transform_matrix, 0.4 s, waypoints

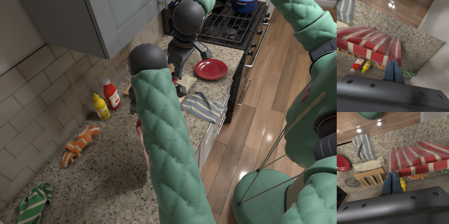R 618 123 869, 21 -3 -98, 14 99 0, 2. L 649 334 869, 20 -3 -98, -2 100 -3, 2. Base. Camera 411 681 1366, 27 -58 -76, -94 -33 -8
right matrix: -0.968 0.141 0.208 0.618 0.138 0.990 -0.027 0.123 -0.210 0.002 -0.978 0.869; gripper: 0.002
left matrix: -0.979 -0.019 0.205 0.649 -0.026 0.999 -0.030 0.334 -0.204 -0.035 -0.978 0.869; gripper: 0.002
base: 0.000 0.000 0.000

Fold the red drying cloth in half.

right matrix: -0.969 0.143 0.203 0.618 0.140 0.990 -0.032 0.122 -0.206 -0.002 -0.979 0.868; gripper: 0.001
left matrix: -0.978 -0.027 0.209 0.649 -0.034 0.999 -0.032 0.335 -0.208 -0.038 -0.977 0.869; gripper: 0.000
base: 0.000 -0.001 0.001
